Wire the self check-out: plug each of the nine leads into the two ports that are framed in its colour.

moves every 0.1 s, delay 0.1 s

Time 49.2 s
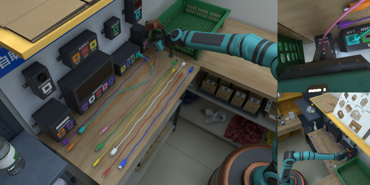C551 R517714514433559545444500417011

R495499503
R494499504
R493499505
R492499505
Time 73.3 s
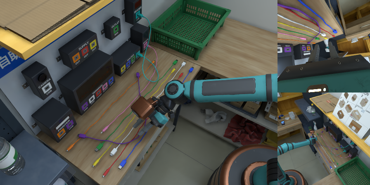C551 R499705363431559459551500414030

R501469522502522496500
R503471535502529494500
R503479547502535493500
R504484553501537493500
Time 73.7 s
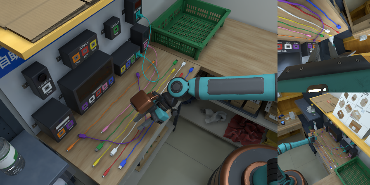C551 R499698368427562472536499407030

R505490554500538494500
R505494553500537494500
R506496551500535495500
R506497550500534496500
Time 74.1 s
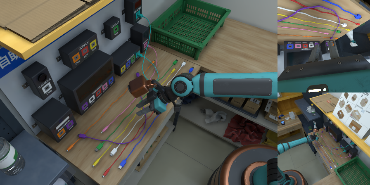C551 R501694384427568500498498400030

R507498549500534497500
R507500550500535497500
R508500551501536498500
R508500553502537498500
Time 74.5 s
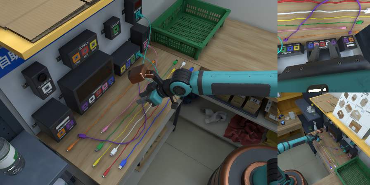C551 R502694399434571524463498407030

R509499555502539499500
R510498555503540500500
R509500556504540501500
R509501555505540501500
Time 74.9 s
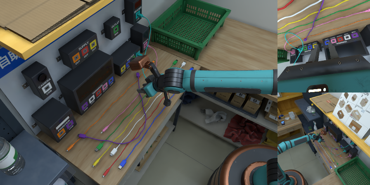C551 R505694415450572548430499428030

R507504554506540501500
R505508552507540501500
R501513550508539501500
R498518546509539501500
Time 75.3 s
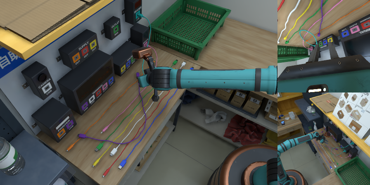C551 R507695431473569567407500462030

R493524542510537501500
R488529537510534501500
R484533530508525500500
R482532523
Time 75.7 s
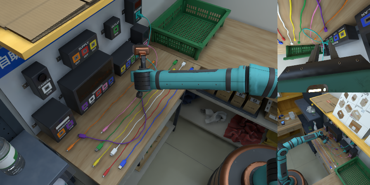C551 R505701444500562578400500501030

R486525515
R490517509
hold
R498504502
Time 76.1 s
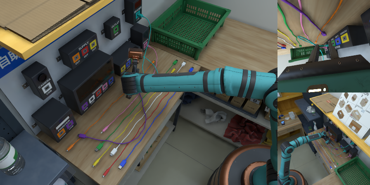C551 R500710451511559580401500514030

hold
hold
hold
R502508509
R503516519
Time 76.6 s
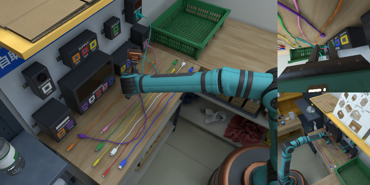C551 R499712451511559580401500513030

R505523530
R505523535
R505519529
R504515520
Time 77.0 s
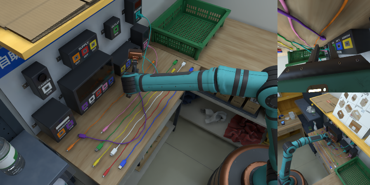C551 R500717458511559580401500514030

R502511510
R501508503
hold
R501503500501499500470
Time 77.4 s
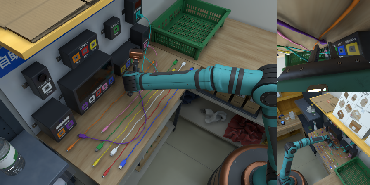C551 R501722463511559580401500513030

hold
hold
R501499500500500500500
hold
